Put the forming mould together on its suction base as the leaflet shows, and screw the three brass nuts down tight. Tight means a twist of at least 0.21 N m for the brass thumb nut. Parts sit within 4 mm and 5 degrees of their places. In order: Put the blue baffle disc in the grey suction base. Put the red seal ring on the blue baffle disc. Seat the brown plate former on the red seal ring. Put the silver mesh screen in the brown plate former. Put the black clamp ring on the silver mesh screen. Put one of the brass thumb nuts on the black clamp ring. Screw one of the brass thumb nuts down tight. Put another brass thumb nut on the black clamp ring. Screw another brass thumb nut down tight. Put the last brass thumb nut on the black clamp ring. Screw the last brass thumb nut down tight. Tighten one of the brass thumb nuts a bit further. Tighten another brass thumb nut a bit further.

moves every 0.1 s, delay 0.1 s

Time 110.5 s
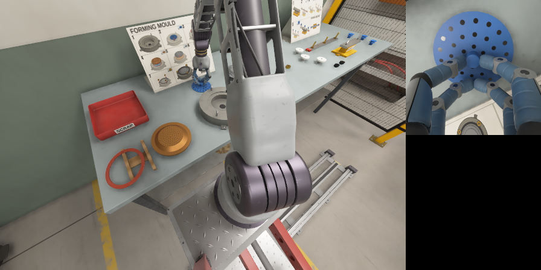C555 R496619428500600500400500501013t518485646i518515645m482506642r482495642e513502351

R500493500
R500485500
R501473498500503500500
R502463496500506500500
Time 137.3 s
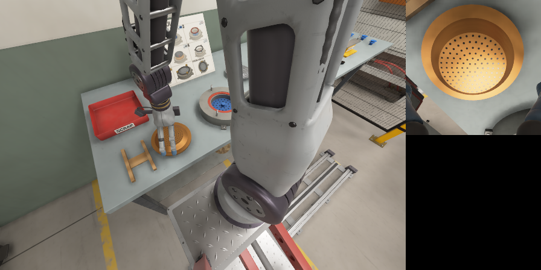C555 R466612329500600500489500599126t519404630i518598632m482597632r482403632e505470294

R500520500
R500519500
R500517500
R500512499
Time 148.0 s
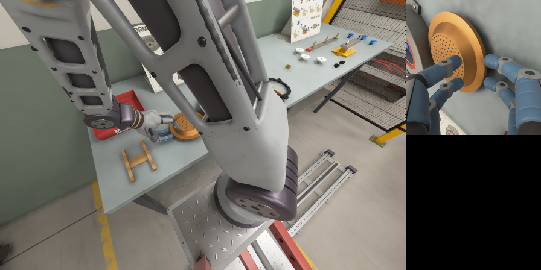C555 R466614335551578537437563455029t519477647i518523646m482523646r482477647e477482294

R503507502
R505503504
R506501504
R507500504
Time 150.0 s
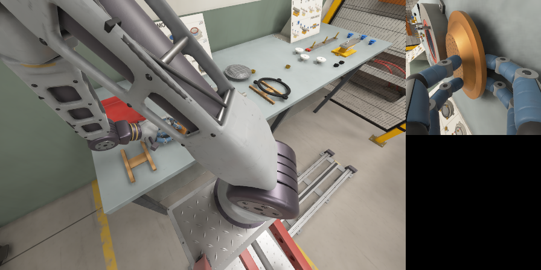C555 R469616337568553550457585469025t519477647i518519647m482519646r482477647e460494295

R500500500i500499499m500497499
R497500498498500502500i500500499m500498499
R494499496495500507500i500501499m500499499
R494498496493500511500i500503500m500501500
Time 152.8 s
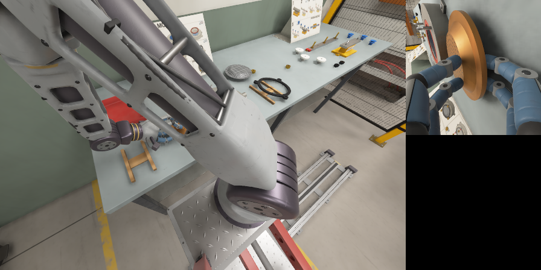C555 R470616337569552550457585469025t519477647i518518646m482519646r482477647e460495295

R503487502497500504500i500501500
R504483503497500504500m500499499
R505480504497500504500i500499499
R506479504496500505500
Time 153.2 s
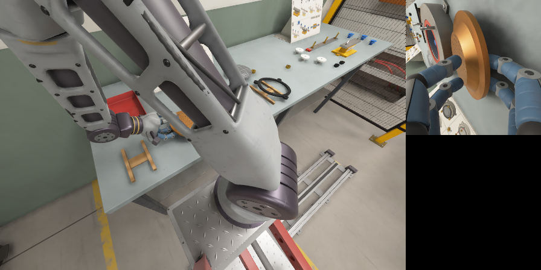C555 R471610338566559548453581466029t519477647i518523647m482524647r482477647e467489295

R509477506496500506500
R511476507495500507500i500498500
R513475509495500508500
R515474510495500508500m500495499
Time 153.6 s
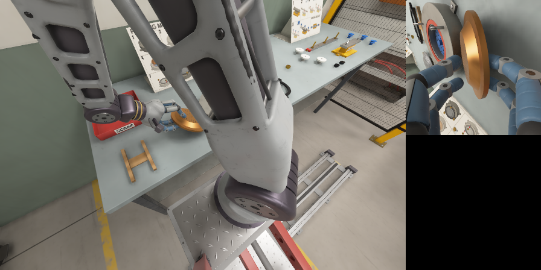C555 R475601341559568543445573460030t519477647i518524647m482525647r482477647e481479293

R517475512495500507500
R516479511495500506500i500497499m500494499
R510488507
hold
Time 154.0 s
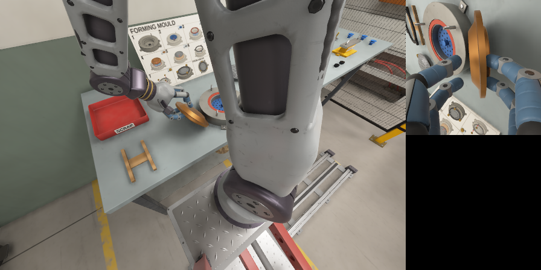C555 R481591345552577538438564455029t519477647i518523647m482524647r482477647e499471290

R499500501500500500500m500495499
R500499500
Rm500495499
R500500500500500501500t500502500i500499500m500497499r500502500
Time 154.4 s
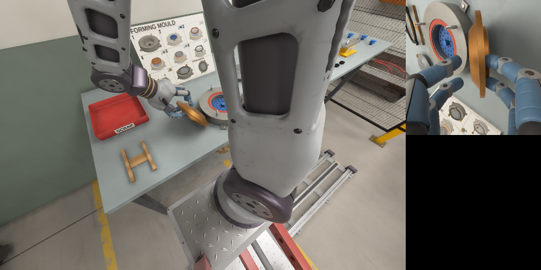C555 R481591346552577538438564455029t519477647i518522646m482523647r482477647e501470290

R500502500498500503500t500505500i500501500m500499500r500505500
R500502500497500504500t500505500
R501501501498500503500t500505500m500499500r500505500
R502500501499501502500t500505500r500505500
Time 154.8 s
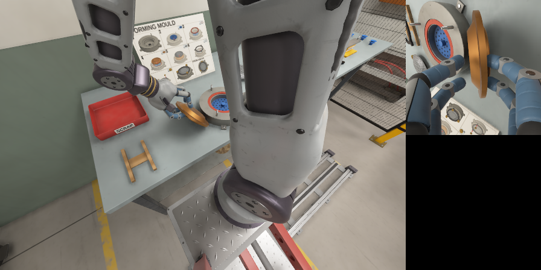C555 R481592345549580536436560453026t519482647i518524647m482525647r482481647e502470290

R502499501499501502500t500505500m500498499r500505500
R502498502499500501500t500505500i500499500r500505500
R503498502499500501500t500505500i500499500m500498499r500505500
R502499501499500501500t500505500i500499500m500498499r500505500
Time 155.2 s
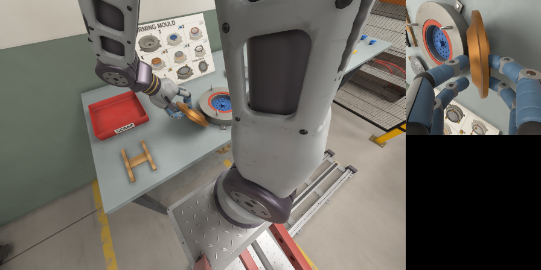C555 R481592346547581534434558452021t519488647i518525647m482526647r482486647e504469289

R502498501499500502500t500505500i500499500m500498500r500505500
R502498502t500505500m500499500r500505500
Rt500504500r500505500
Rt500501499i500498499m500497499r500501499
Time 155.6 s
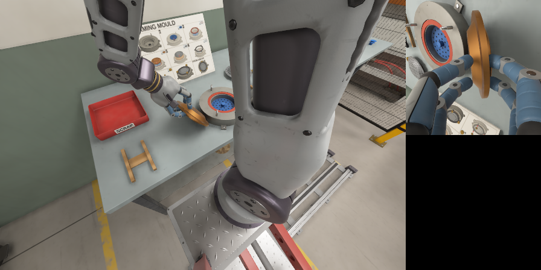C555 R482591346545583533433556452016t519494647i518526647m482528647r482492647e506469289

Rt500506496i500487496m500486496r500510495
Rt500514491i500474490m500472490r500521487
Rt500522486i500463482m500461482r500531479
Ri500467483m500466483r500528480
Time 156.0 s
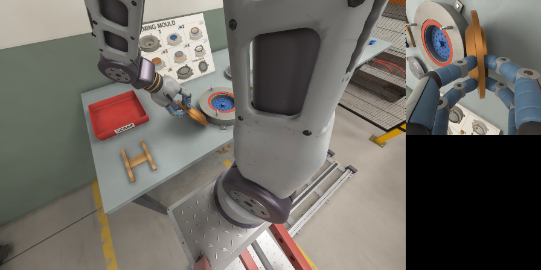C555 R482591346545583533433556452003t519500643i518519645m482521645r482499643e506469289

R502498501498500502500
R507494504495500507500r500527481
R512490507492500511500
R514488509490500513500
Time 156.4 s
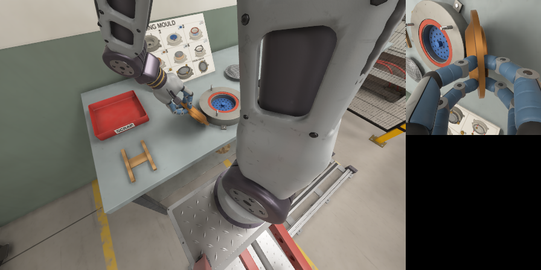C555 R484590348540587529430549449001t519500643i518518645m482520645r482500642e509468288

R514488510489500514500
R515489511489500515500
R515491511489500516500
R514492510489500515500
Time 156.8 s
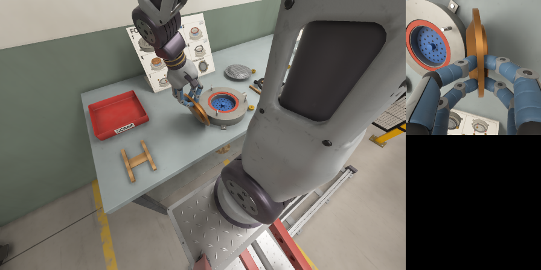C555 R490586352520597514422525443001t519500643i518518645m482519645r482500642e521466283

R512492510491500513500
R510490508493500511500
R508489506495500509500i500469484m500470484r500526483
hold
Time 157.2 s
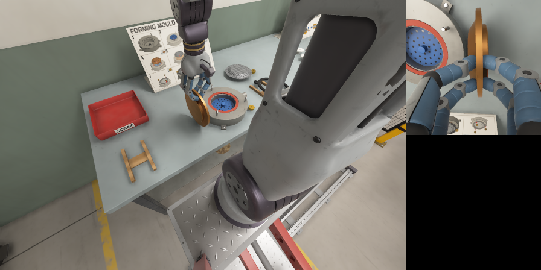C555 R494583355502600502419502442001t519500643i518517645m482518645r482500642e524466283

R501495500499499501500
hold
hold
R500486500
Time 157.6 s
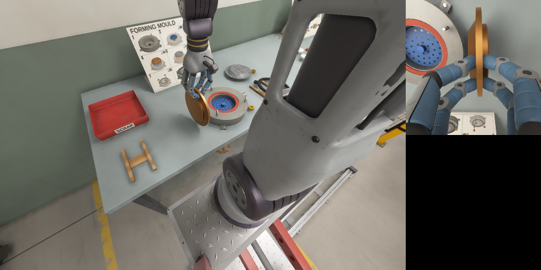C555 R495582355499600500419500441001t519500643i518517645m482518645r482500643e525465283

R501473500499501500500
R507465502499503500500
R514465506500505500500
R525473510500509500500
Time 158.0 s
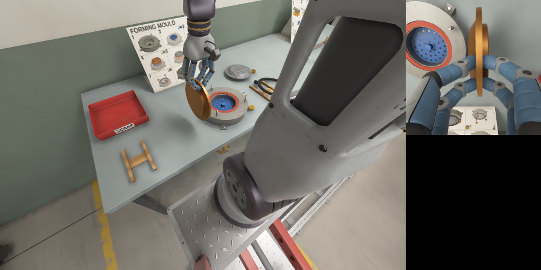C555 R497571356500600500418499443001t519500644i518517645m482518645r482500643e527465278

R533485514499514500500
R538494516499516500500
R538499516500516500500
R538502516500516499500
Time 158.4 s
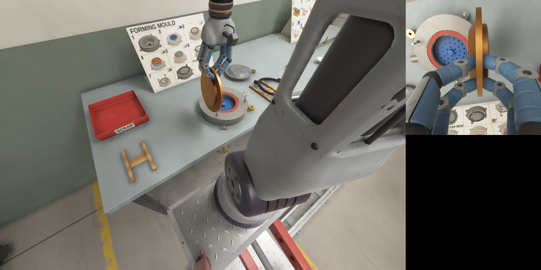C555 R511566362499600499408499461001t519500644i518517645m482518645r482500643e529465277

R538503516500516499500
R539502516500516500500
R538502515500516500500
R538502515500516499500
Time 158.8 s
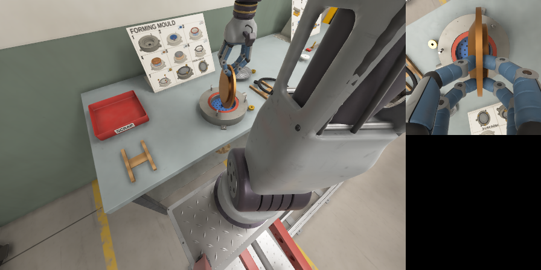C555 R528568370499600499401499485001t519500644i518517645m482518645r482500643e529465283

R537503515500515499500
R531502513500509500500
R523501509
R518500504
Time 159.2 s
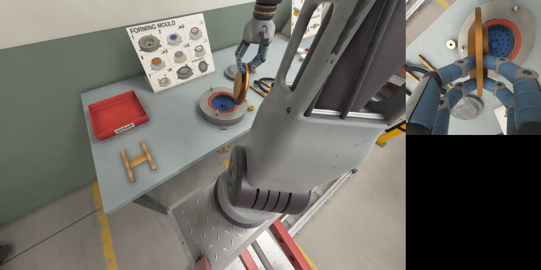C555 R542570376499600499400499502001t519500644i518517645m482518645r482500643e532466290

R516500501
R514500500
R512499500
R509498500
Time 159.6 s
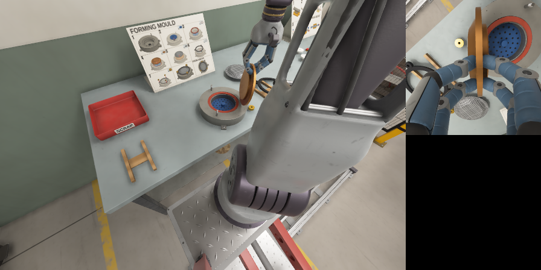C555 R549571376499600499400499502001t519500644i518517645m482518645r482500643e534467292

R506499499
R503501500
R500503500t499519487r500526482
R499504500500500499500
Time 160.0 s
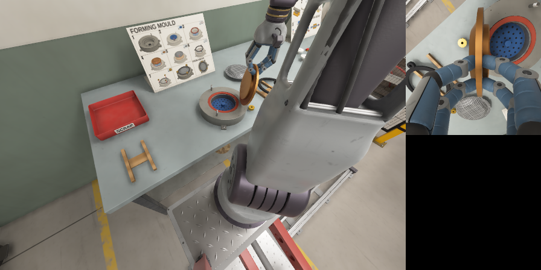C555 R551572376499600500400499502002t519499644i518517645m482518645r482500643e534467293

R499504499
R499504499
R499503500
R499502500
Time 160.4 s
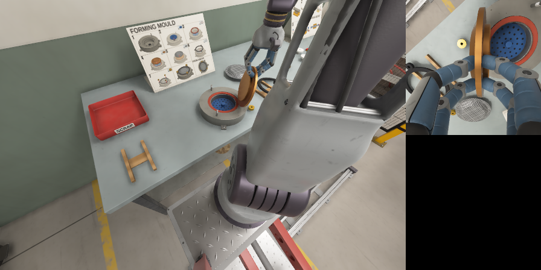C555 R551574376499600500400499502001t518499644i518517644m482518645r482500643e534467294

R500502500
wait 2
R493500500500500496500t500520486i500471485m500471485r500526481
R486499500500500491500
R480500500499500487500
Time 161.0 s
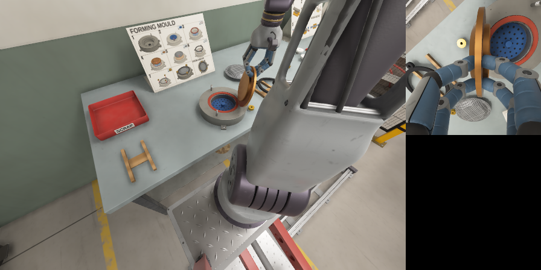C555 R549574376503600500400503502001t518499644i518517644m482518645r482500643e534467294

R477502500499500485500
R474504500499500483500
R472507500499500482500
R472510500499500481500
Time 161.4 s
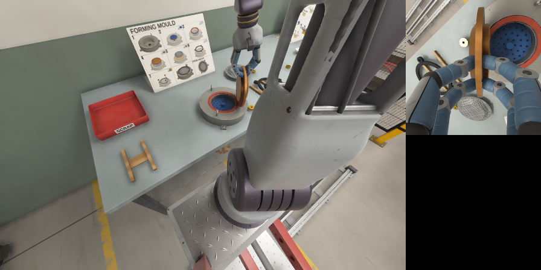C555 R539574377526597499403526502001t518499644i518517644m482518645r482500643e529467294

R473513500499500481500
R475516500499500481500
R476518499499500481500t500519488i500470484m500470484
R478521499499501481500
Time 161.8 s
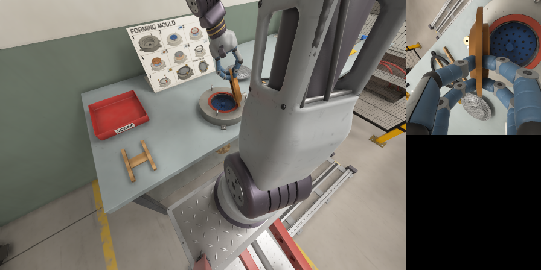C555 R528576377552586499414552501001t518500643i518517644m482518645r482500643e521469301

R480522499499501481500
R482524499499500481500
R483524499499500482500
R487523499499500483500
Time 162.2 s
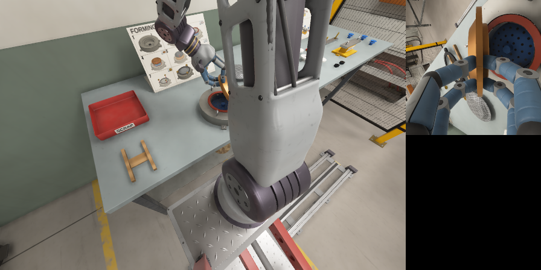C555 R517583377573568499432573501001t519500643i518518644m482518645r482500642e508476314

R491520499499501485500
R495517499499501489500
R499514499499500492500
R503509499
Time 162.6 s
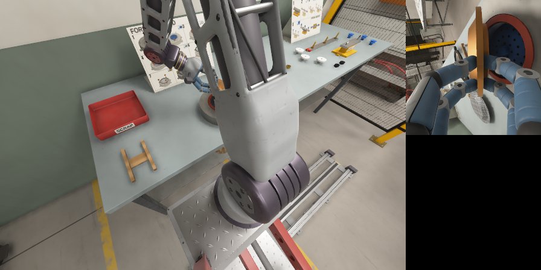C555 R512589377585553499447585501001t519500643i518518644m482519645r482500642e495485324

R505505499
hold
hold
R504504499t500513492i500475490m500476489r500520488
R502504499t500505497i500491497m500491497r500507496
